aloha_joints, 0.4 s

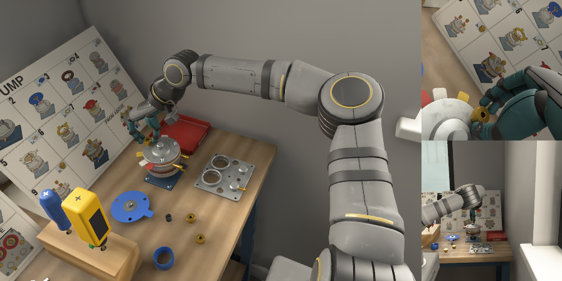R joints 81 69 81 84 -57 49 -20, 536 -235 110, -1 -1 -100, 97 25 -1, 20, tips 14 22 104, 21 54 106, 6 54 105. Torso joints 573. Base. Camera 143 204 638, 33 -64 -69, -90 -43 -3
[1.421, 1.208, 1.408, 1.466, -0.993, 0.851, -0.341, 0.25, 0.014, 0.022, 0.104, 0.021, 0.054, 0.106, 0.006, 0.054, 0.105, 0.573, 0.000, 0.000, 0.000]

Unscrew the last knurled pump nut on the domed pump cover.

[1.105, 0.705, 0.923, 1.688, -1.327, 0.737, 1.267, 0.26, 0.013, 0.023, 0.104, 0.020, 0.056, 0.105, 0.006, 0.056, 0.105, 0.573, 0.000, 0.000, 0.000]
